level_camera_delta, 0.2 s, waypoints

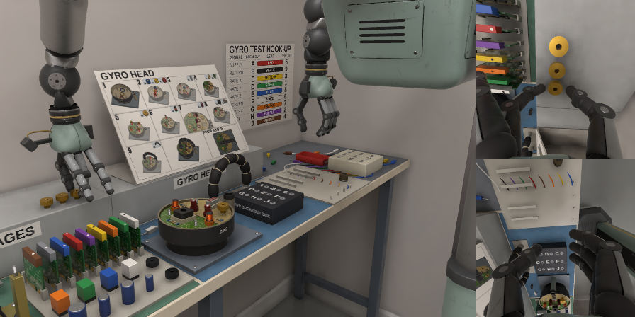R 211 224 1078, 1 100 0, 75 -1 -66, 44, tips 0 -32 145, 23 30 147, 0 30 147, -23 30 147. L -358 301 812, 1 100 1, -76 0 65, 32, tips 0 26 145, 23 -102 129, 0 -24 146, -23 -102 129. Base. Camera 427, 0 28 96, 100 0 0

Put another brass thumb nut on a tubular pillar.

R500500500500500500499t500501500i500500500m500501500r500500500 L500507499500500501499t500500500i500500500m500500500r500500500 B500500500
